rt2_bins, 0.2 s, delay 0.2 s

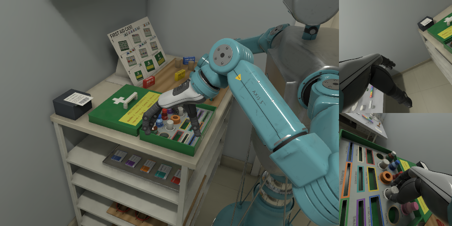R 440 -153 53, 3 3 -100, 88 47 4, 21, tips 15 32 125, 23 68 126, 3 68 126. L 441 321 293, 0 0 -100, -100 0 0, 96, tips 15 12 123, 21 -106 124, 4 -106 125. Base. Camera 408 834 680, 7 -83 -55, -99 -11 4

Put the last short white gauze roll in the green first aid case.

0 128 128 130 128 128 128 183 128 126 128 128 130 128 128 130 128 128 128 128 128 128 128 0 128 128 128 128 128 128 128 128 128 128 128 128
